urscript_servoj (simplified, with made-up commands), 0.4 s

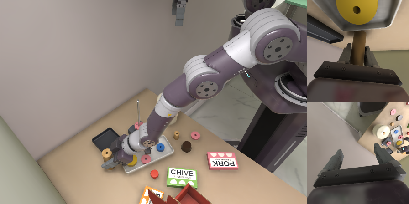R joints 12 -1 16 124 0 41 -12, 332 -246 406, 0 0 -100, 0 100 0, 94. L joints -1 73 48 38 -1 -23 0, 625 174 49, 71 -2 -71, 4 100 1, 39. Torso joints 733. Base. Camera 488 588 783, -5 -69 -72, -100 6 1
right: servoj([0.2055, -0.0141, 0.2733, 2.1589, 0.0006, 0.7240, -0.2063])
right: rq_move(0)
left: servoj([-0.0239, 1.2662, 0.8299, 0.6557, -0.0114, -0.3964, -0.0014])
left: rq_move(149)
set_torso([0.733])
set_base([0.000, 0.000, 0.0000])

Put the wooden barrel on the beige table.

right: servoj([0.2054, -0.0140, 0.2728, 2.1583, 0.0005, 0.7251, -0.2062])
left: servoj([-0.0248, 1.2657, 0.8316, 0.6568, -0.0096, -0.3977, -0.0025])
left: rq_move(119)
set_base([0.000, 0.000, -0.0002])
